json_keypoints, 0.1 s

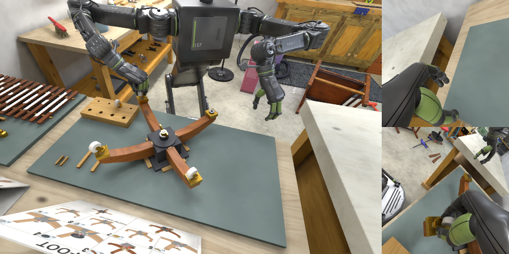R 267 -342 928, 3 5 -100, 27 96 6, 7, tips 16 31 124, 16 61 126, 7 45 63, -10 43 56, -22 42 51. L 500 102 943, 0 0 -100, -97 -26 0, 56, tips 15 -12 125, 24 -82 125, 7 -83 125, -10 -40 66, -21 -39 59. Base. Camera 923 -345 1385, -65 24 -72, 28 96 7
{"right": {"points": [263.3, -347.7, 1047.7, 263.0, -354.7, 927.1, 270.5, -328.5, 928.7], "thumb": [15.8, 30.9, 124.2], "index": [16.3, 60.8, 125.7], "middle": [6.7, 45.5, 62.6], "ring": [-10.1, 43.1, 55.8], "little": [-21.9, 41.9, 51.1]}, "left": {"points": [499.7, 101.2, 1063.3, 463.1, 91.9, 943.3, 536.2, 111.3, 943.3], "thumb": [15.4, -11.7, 124.6], "index": [23.9, -82.0, 125.3], "middle": [6.7, -82.6, 125.2], "ring": [-10.2, -40.2, 65.6], "little": [-21.2, -39.2, 59.3]}, "base": [0.0, 0.0, 0.000]}

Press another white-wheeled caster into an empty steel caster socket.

{"right": {"points": [264.4, -348.8, 1052.1, 264.7, -352.3, 931.7, 270.1, -333.1, 932.8], "thumb": [17.5, 50.9, 117.5], "index": [19.2, 40.9, 118.0], "middle": [6.7, 44.9, 63.1], "ring": [-10.4, 42.5, 56.0], "little": [-21.4, 41.5, 51.3]}, "left": {"points": [501.1, 100.0, 1063.2, 464.3, 90.8, 943.2, 537.5, 110.3, 943.2], "thumb": [15.3, -11.8, 124.6], "index": [23.9, -82.8, 125.3], "ring": [-10.3, -40.1, 65.6], "little": [-21.5, -39.2, 58.7]}, "base": [0.1, 0.0, 0.000]}
